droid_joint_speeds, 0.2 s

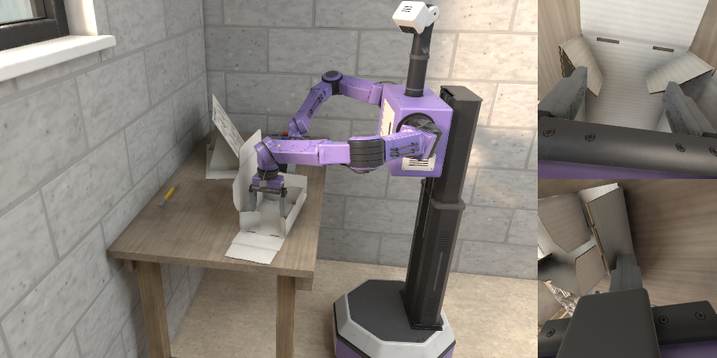R joints 98 42 66 110 -72 -46 88, 475 -37 60, 12 51 -85, -20 -83 -52, 0. L joints 103 51 66 92 -55 -91 -40, 542 273 81, 0 0 -100, 96 -27 0, 92. Torso joints 716. Base. Camera 456 1559 801, 6 -90 -43, -100 -7 0

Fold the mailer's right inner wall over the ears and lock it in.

[0.21, -0.49, 0.13, -0.27, 0.35, -0.67, 0.46, 1.00, -0.02, 0.00, 0.00, 0.00, -0.02, 0.02, -0.01, 0.02, 0.009, 0.000, 0.000, 0.00]
